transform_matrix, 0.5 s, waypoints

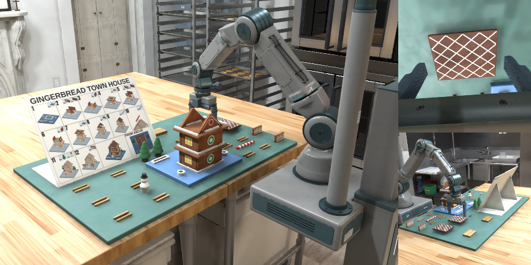R 591 -3 976, 0 0 -100, -100 -2 0, 109. Base. Camera -483 1089 1547, 66 -66 -37, -71 -71 0
matrix: 0.018 -1.000 -0.005 0.591 -1.000 -0.018 0.003 -0.003 -0.003 0.005 -1.000 0.976; gripper: 0.109
base: 0.000 0.000 0.000

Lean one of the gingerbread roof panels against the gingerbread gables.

matrix: 0.017 -1.000 0.000 0.591 -1.000 -0.017 0.001 -0.002 -0.001 0.000 -1.000 0.937
